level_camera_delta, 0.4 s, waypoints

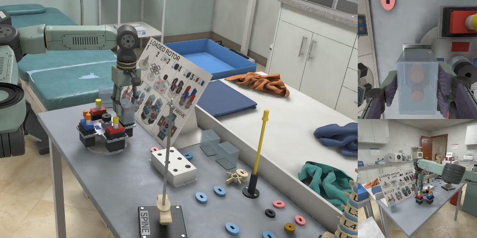R -129 657 1264, 0 100 1, -85 0 -53, 48. Base. Camera 788, 4 48 88, 100 -8 0

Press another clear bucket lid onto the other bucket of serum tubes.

R500492499501500500506 B500500500
